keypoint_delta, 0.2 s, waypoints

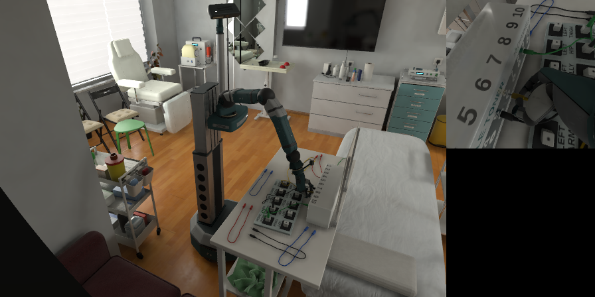R 468 1018 1272, 71 70 9, -44 54 -72, 0, tips 18 37 106, 18 58 107, 6 45 63. Base. Camera 1915, -1 49 87, 100 3 0

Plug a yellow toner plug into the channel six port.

R505499498499500501500500501t503517489i503484490m500500500 B500500500
